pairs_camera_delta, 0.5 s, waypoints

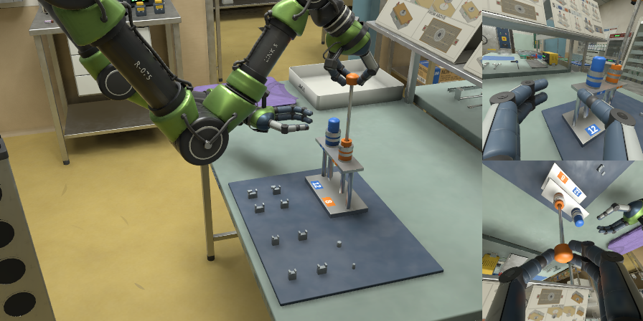R 243 -180 1082, 26 55 79, -85 -27 46, 18, tips 0 -18 144, 12 17 146, -12 17 146. L 171 -104 1331, 96 11 -25, -27 49 -83, 45, tips 0 31 145, 12 -30 146, -12 -30 146. Base. Camera 735, -2 -87 -50

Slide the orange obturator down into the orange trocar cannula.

R: position x=+2 y=+76 z=+43 rotation rx=-0.4 ry=-0.1 rz=+0.2 grip=-15 thumb thumb_x=+0 thumb_y=+18 thumb_z=-7 index index_x=+0 index_y=-18 index_z=-7 middle middle_x=+0 middle_y=-17 middle_z=-7 | L: position x=+0 y=+0 z=+0 grip=+1 thumb thumb_x=+0 thumb_y=+0 thumb_z=+0 index index_x=+0 index_y=+0 index_z=+0 middle middle_x=+0 middle_y=-1 middle_z=+0
